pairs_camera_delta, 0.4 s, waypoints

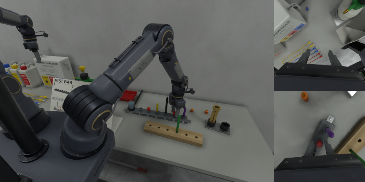R 236 135 845, 4 85 52, 25 50 -83, 35. L -646 -207 901, 3 85 52, 54 42 -73, 63. Base. Camera 613, -3 -85 -52

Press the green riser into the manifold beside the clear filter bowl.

R: position x=+0 y=-7 z=-4 rotation rx=-0.1 ry=-0.1 rz=+0.3 grip=+7 | L: position x=+0 y=+0 z=+0 | base forward=+0 left=+0 turn_left=+0.0
